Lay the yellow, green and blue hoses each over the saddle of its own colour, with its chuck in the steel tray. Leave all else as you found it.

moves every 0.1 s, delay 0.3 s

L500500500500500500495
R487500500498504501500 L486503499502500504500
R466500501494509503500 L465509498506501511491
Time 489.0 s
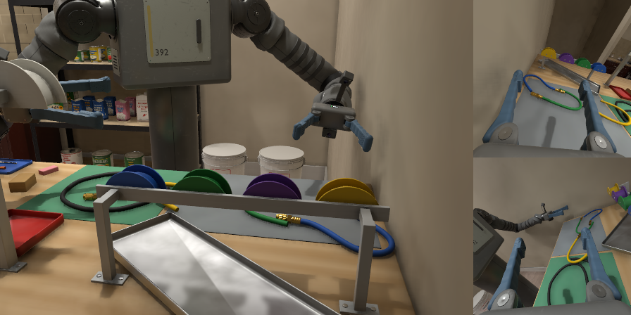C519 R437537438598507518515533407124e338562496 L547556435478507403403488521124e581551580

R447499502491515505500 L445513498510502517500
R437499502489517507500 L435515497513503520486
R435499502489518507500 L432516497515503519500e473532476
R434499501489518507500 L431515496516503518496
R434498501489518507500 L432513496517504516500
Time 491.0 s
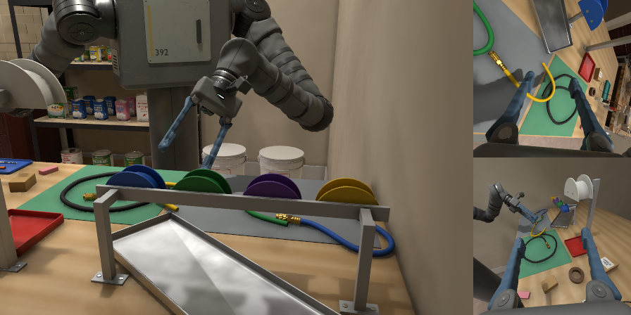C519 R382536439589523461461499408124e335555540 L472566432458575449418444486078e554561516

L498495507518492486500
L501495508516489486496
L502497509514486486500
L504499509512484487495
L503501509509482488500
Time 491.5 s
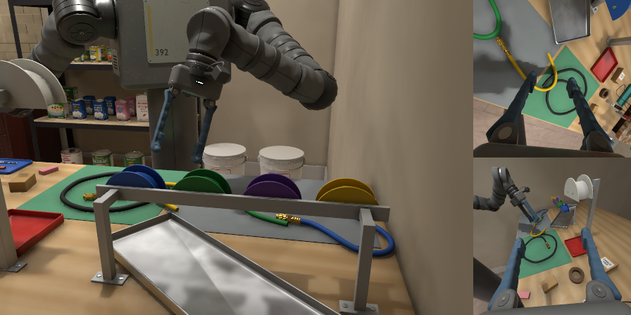C519 R382536439590523462461499408124e335555540 L469564434477594473412468465064e550537491

L504503510507480488496
L503504510505479489500
L503505510503478490495
L502506510502478491500
L501507510501477492495e485474489
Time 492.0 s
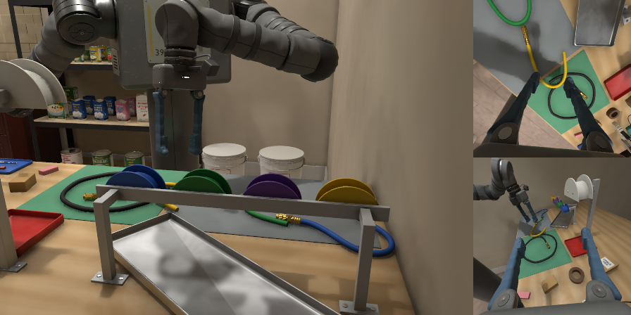C519 R382536439589523461461499408124e335555540 L471565438500599483421490439055e546518481

L500508510500477492500e483476490
L500508510499477492496e482478491
L500509510499477493500
L499509510499476494495
L499510510498476494500
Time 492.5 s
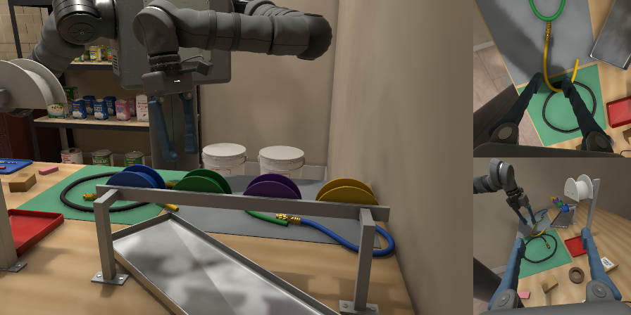C519 R382536439589523461461499408124e335555540 L471568443517598487445499417041e539507477

L498510510498477494500
L498508508498482496500
L499504505499489498500
hold
hold
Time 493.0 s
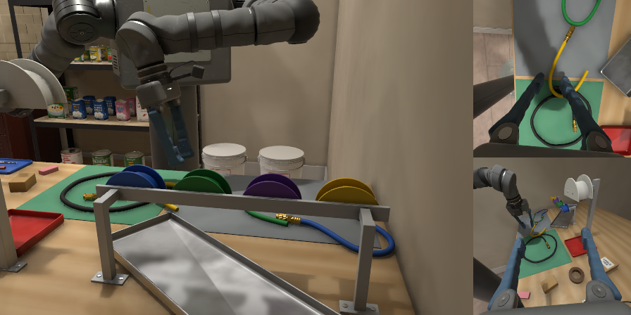C519 R382536439589522461461499408124e335555540 L471571446529595492473500404036e533500474

L499500500
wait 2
L500503500
L500518499501498503500e504521502
L499535499501497505500e508537505
L499542499501496505500e508542506
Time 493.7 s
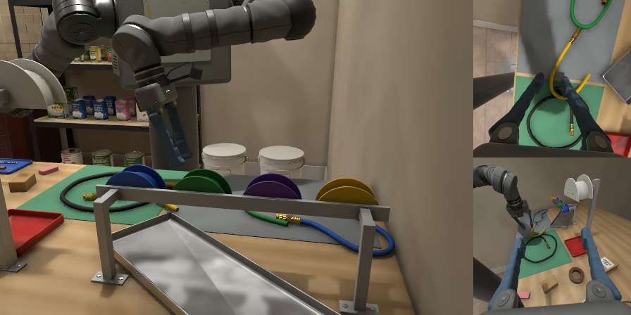C519 R382536439590522461461499408124e335555540 L471572447530595493479500402036e531498473

L499537500500498504500
L500523500500499502500
hold
hold
L500501500500500500490
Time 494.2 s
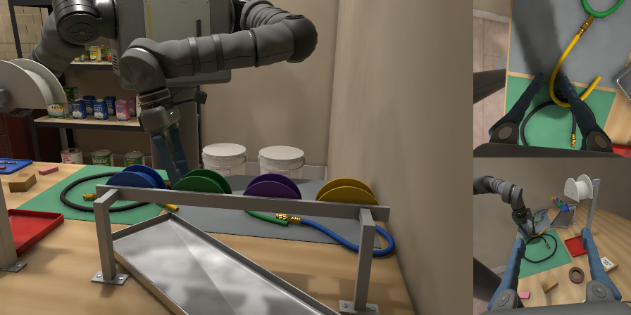C519 R382536439590522461461499408124e335555540 L470586447525597496483500402036e533512475

L500501500500500500490
L500501500500500500490
hold
L500501500500500500490
L500501500500500500490
L500501500500500500490
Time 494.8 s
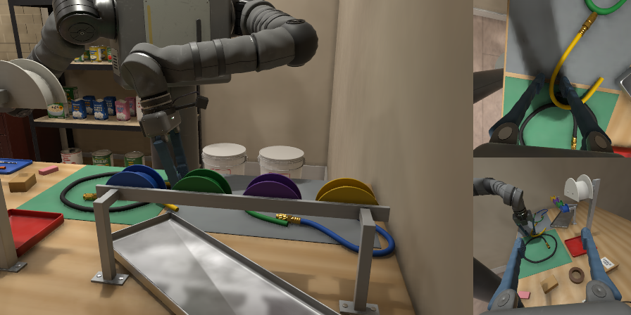C519 R382536439590522461461499408124e335555540 L470586447525597496483500402026e533512475

L500501500500500500481
hold
hold
hold
hold
hold
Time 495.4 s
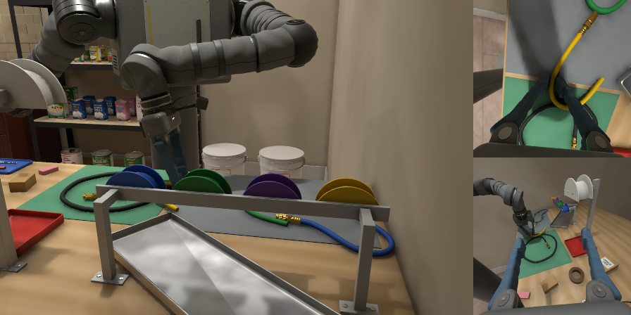C519 R382536439590522461461499408124e335555540 L470587447525597496483500402016e533512475

hold
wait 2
L504486495500499500500
L508472489499498500500
L514461481498492502500
L519459475496487504500
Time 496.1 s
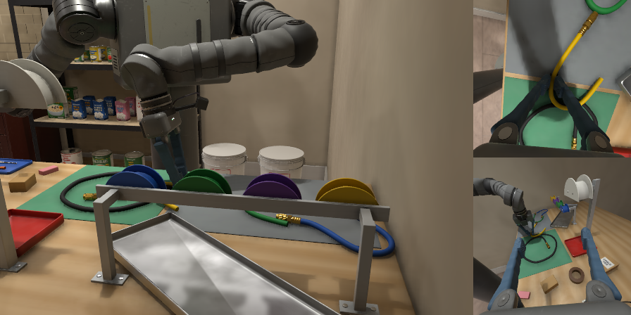C519 R382536439590522461461499408124e335555540 L471586447525597496483500401008e533512475

L523460471495481505500e520475505
L524460469495479506500
L524461468495478506500
L524461468494478506500
L524461468494477506500
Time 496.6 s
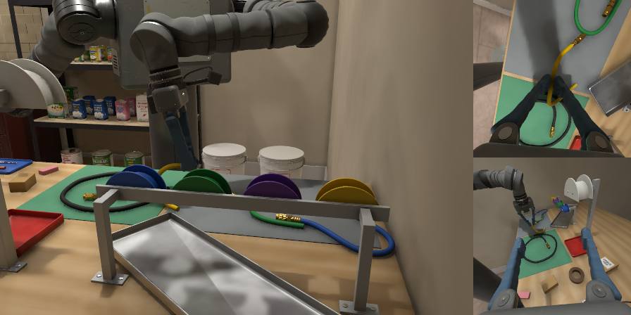C519 R382536439590522461461499408124e335555540 L477571438521598495498495400008e538502476

L523463470494478506500
L517474478496485505500
L509487489
hold
hold
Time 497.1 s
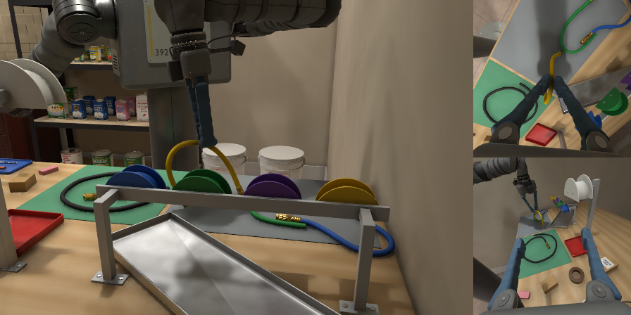C519 R382536439590522461461499408124e335555540 L488554424513599493533489406008e546491479

hold
hold
hold
hold
hold
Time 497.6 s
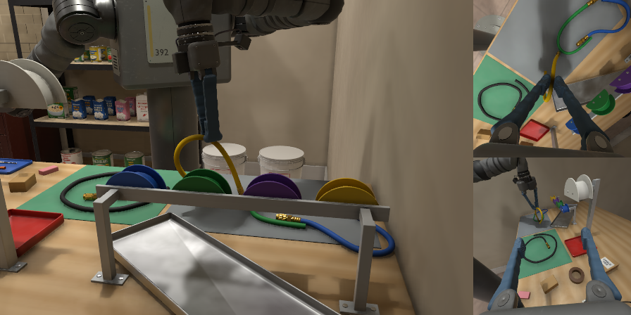C519 R382536439590522461461499408124e335555540 L488553423513599492535488407008e547490479

hold
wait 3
L506499494
L511495489499499500500
L512479488499496501500
L509461491497492502500
